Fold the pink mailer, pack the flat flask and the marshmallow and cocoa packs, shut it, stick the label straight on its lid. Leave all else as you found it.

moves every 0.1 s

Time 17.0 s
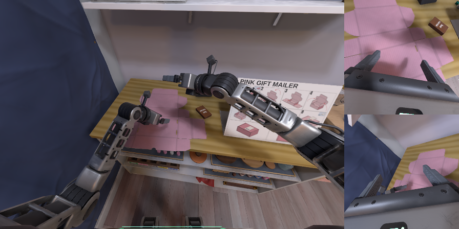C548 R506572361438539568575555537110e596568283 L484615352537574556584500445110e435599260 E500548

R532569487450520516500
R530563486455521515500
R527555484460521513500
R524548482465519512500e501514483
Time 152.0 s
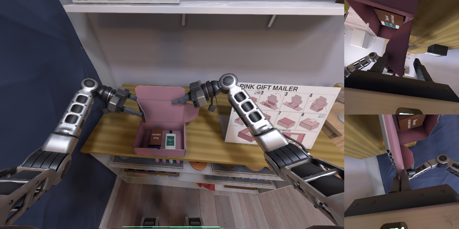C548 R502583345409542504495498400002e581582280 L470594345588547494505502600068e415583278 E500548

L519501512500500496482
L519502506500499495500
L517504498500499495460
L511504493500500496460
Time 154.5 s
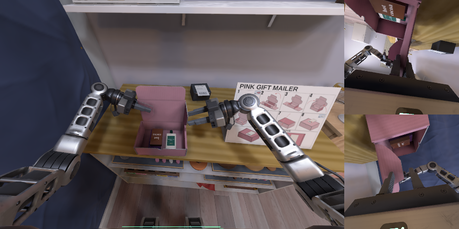C548 R517593328409542505494499400040e594587262 L477595345591540493507502600009e420586278 E500548

R478500505
R484503503502500500500 L501501496506499500500
R491507495506499500500 L501502489516499500500
R497514488510499499486 L500504482525499499500
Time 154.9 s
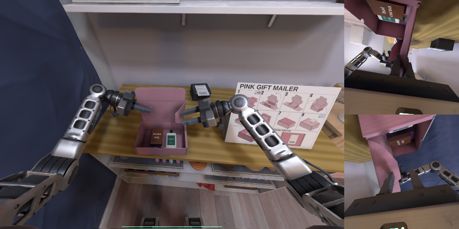C548 R510594329409542506494501400040e591589263 L477595344591541497506496600009e419588274 E500548

R499519484514500499500 L500507477532500498500
R499522484515500499485 L500511474536500498500
R499524485516500499500 L500515473537501498500
R500523487515500499487 L500516477534501498500
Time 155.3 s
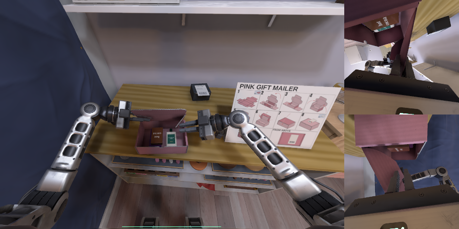C548 R509603322410541515495524403013e593592251 L477599333592534518504445584009e417597253 E500548

R500522490512500500500 L500516481530501499500
R500517494508500500500 L500512488521500499500
R500508498504500500500 L500506494510501499500
hold
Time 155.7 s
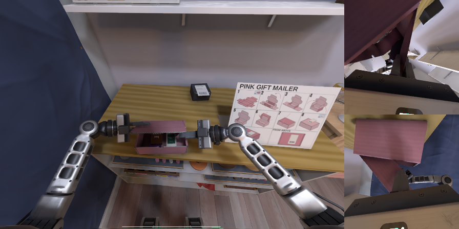C548 R509610319410539520496536407000e592594244 L476603328593526528503423563009e420600242 E500548

hold
hold
R527494505
R551485509501500499500
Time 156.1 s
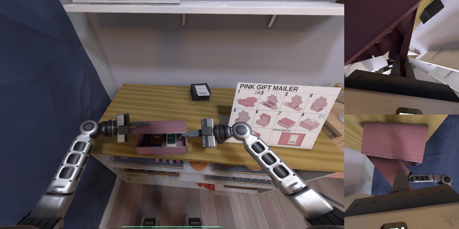C548 R517608320410539520495536407000e594593244 L477604328593526527504423563009e420600242 E500548

R545469511506495494500
R519455511510490489500
R492446508512487486500
R473447503513487486500
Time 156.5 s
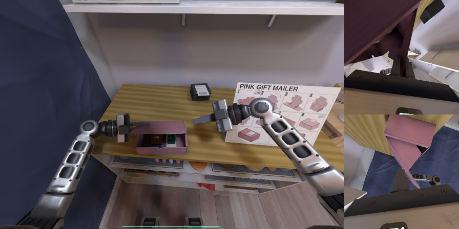C548 R523592324414549515512547412000e603584254 L476604328593526526504423563009e419600242 E500548

R455457496514487486500
R442471490513487486500
R435486486513487486500
R435498484513488487500
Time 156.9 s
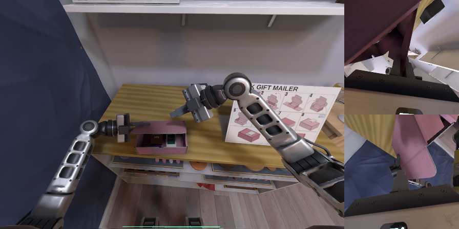C548 R501579321424564510538557428000e591580276 L476604328593526526504423563009e420600242 E500548

R441507483514488487500
R449513482513489487500
R470520478510495490500
R490525475508503492500
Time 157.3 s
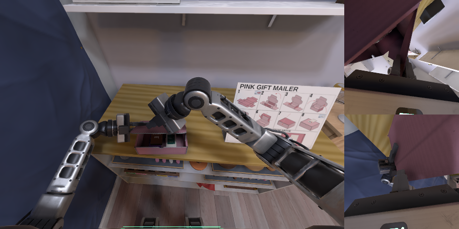C548 R480585311436576515559560445000e575579286 L477604328593526526504423563009e420600242 E500548

R500527479509508492500
R501528486510510490500 L500500501
R500530493509509488500
R501531500507508486500
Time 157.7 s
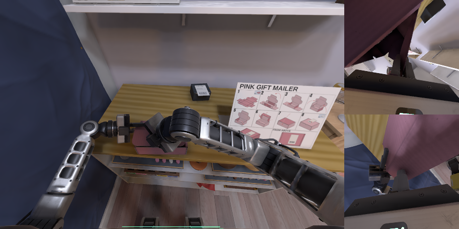C548 R480596307451580535560560447000e572584283 L476604327593526526505422562009e420600242 E500548

R501529506505506485500 L500497502499498499500
R501526510504504485500
R501521512503503486500
R501517513502501488500
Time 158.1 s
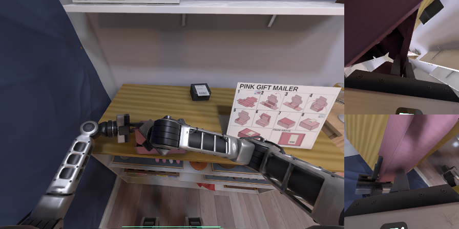C548 R480604311470585543568551447000e564583285 L476604328592527527504422562009e420600241 E500548

R501513513500500492500
R502511511
R502507508499501499500
L501498499
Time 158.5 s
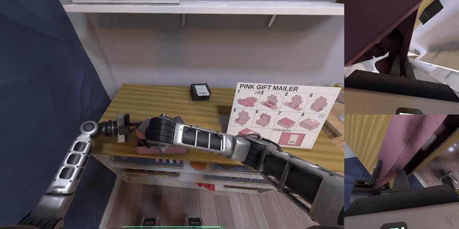C548 R480606314474586543570548447000e562582287 L476604328592527528504422563009e420600241 E500548

hold
hold
R502506500 L501502496505501499500
R502510498 L501506494511501499500
R502512496 L500509493514501499500
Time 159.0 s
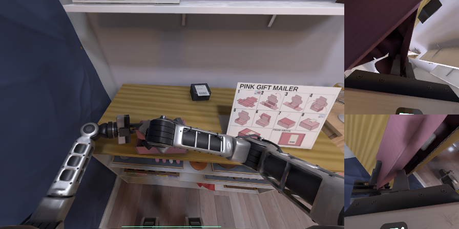C548 R480608313474586543570547447000e562583286 L477605327592524529503418557009e421600239 E500548

R501511495 L500511493514501500500
R501511495e504502497 L500512493514501500500
R501509496 L500512493513501500500
R501505499 L500509495508501500500
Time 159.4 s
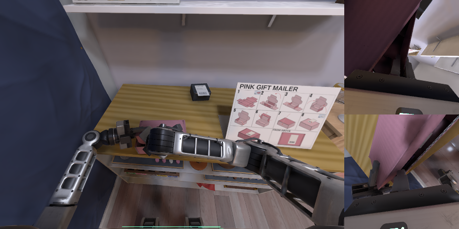C548 R480613310474587543570547447000e563584284 L476609325593518533503408540009e424601235 E500548

R501501501
R501499502
hold
hold
